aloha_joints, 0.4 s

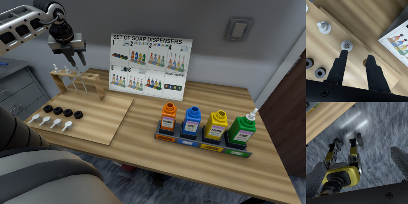R joints 148 47 -100 100 136 -114 60, 309 -211 444, 0 0 -100, 0 -100 0, 110. L joints 96 98 -83 90 -104 88 -138, 347 636 206, 21 27 -94, 78 -63 0, 32. Torso joints 477. Base. Head 37 42. Camera 107 50 467, 59 45 -67, 60 -80 0
[1.675, 1.713, -1.457, 1.569, -1.821, 1.530, -2.414, 0.29, 2.581, 0.823, -1.748, 1.751, 2.377, -1.988, 1.044, 1.00, 0.477, 0.000, 0.000, 0.000, 0.646, 0.735]

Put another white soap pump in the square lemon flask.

[1.660, 1.706, -1.443, 1.477, -1.828, 1.520, -2.464, 0.29, 2.581, 0.823, -1.748, 1.751, 2.376, -1.988, 1.044, 1.00, 0.477, 0.000, 0.000, 0.000, 0.643, 0.733]
